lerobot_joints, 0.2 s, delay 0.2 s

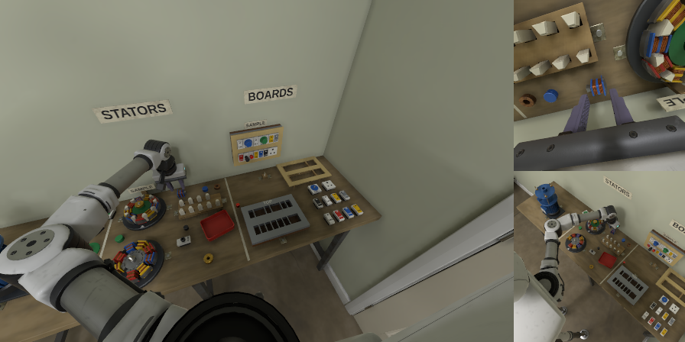R joints -54 90 96 83 94 76 152, 849 134 67, 17 1 -99, 2 100 1, 34. Torso joints 628. Base. Camera 249 -26 644, 69 -23 -68, -32 -95 0
{"j1.pos": -54.2, "j2.pos": 90.0, "j3.pos": 96.0, "j4.pos": 82.5, "j5.pos": 94.3, "j6.pos": 75.8, "j7.pos": 152.3, "grip.pos": 31, "t1.pos": 627.5, "forward.pos": 0.0, "left.pos": 0.0, "turn_left.pos": 0.0}

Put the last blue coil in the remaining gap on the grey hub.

{"j1.pos": -54.0, "j2.pos": 89.5, "j3.pos": 96.1, "j4.pos": 81.9, "j5.pos": 94.2, "j6.pos": 75.4, "j7.pos": 153.4, "grip.pos": 31, "t1.pos": 627.5, "forward.pos": 0.0, "left.pos": 0.0, "turn_left.pos": 0.0}
